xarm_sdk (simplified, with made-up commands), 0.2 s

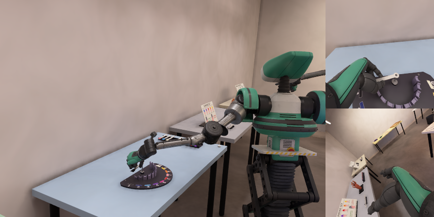R 478 -175 474, 85 40 -34, 38 -92 -12, 96, tips 15 -12 123, 21 106 124, 4 106 125, -13 107 122, -28 104 102. L -106 789 78, 52 -15 -84, -29 -96 -1, 1, tips 15 -35 124, 16 -57 125, 6 -44 70, -10 -41 62, -21 -40 56. Base. Camera -1498 676 677, 98 0 -20, 0 -100 4
right.set_servo_cartesian([477.8, -174.9, 473.6, -160.5, -68.8, 4.2])
right.set_gripper_position(850)
right.move_thumb(15.0, -12.0, 123.1)
right.move_index(21.1, 105.6, 124.2)
right.move_middle(4.0, 106.3, 125.3)
right.move_ring(-12.5, 106.7, 121.6)
right.move_little(-28.1, 104.4, 102.2)
left.set_servo_cartesian([-105.9, 789.4, 77.7, -179.2, -32.4, -17.4])
left.set_gripper_position(7)
left.move_thumb(15.0, -34.7, 124.4)
left.move_index(16.4, -57.1, 125.5)
left.move_middle(6.4, -43.8, 70.0)
left.move_ring(-9.8, -40.7, 61.9)
left.move_little(-21.4, -40.2, 56.3)
base.move(0.0, 0.0, 0.0)

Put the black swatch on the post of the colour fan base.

right.set_servo_cartesian([477.8, -174.9, 473.7, -160.6, -68.9, 4.2])
left.set_servo_cartesian([-104.6, 789.9, 72.4, -179.1, -32.4, -17.5])
left.set_gripper_position(0)
left.move_thumb(15.3, -38.8, 123.4)
left.move_index(16.9, -53.1, 124.3)
left.move_middle(6.3, -43.7, 69.8)
left.move_ring(-9.9, -40.8, 61.7)
left.move_little(-21.1, -40.2, 56.4)
